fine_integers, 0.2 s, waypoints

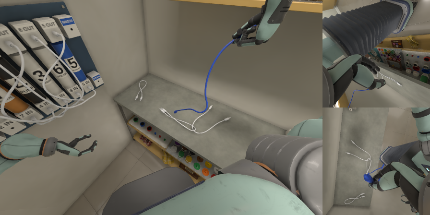R 323 -336 1394, 82 -2 -57, -57 5 -82, 0, tips 15 33 105, 16 45 106, 6 38 52. L 379 196 1024, 59 -71 -39, 79 42 44, 25, tips 13 -20 105, 18 -58 105, 4 -59 105. Base. Head -20 48. Camera 79 -27 1492, 61 -23 -76, -34 -94 1
32346,-33559,139374,-15872,16841,-8546,0,1499,3340,10508,1626,4488,10620,556,3778,5204,37941,19618,102359,12576,15252,-2442,2522,1260,-2050,10456,1770,-5808,10481,365,-5856,10506,0,0,0,-3499,8363

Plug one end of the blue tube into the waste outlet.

32300,-33460,139433,-15866,16840,-8544,1,1415,4886,9899,1667,2882,9896,552,3781,5239,37932,17562,102299,12505,15312,-2394,2536,1241,-2001,10394,1783,-5843,10438,367,-5852,10510,9,7,1,-3497,8363
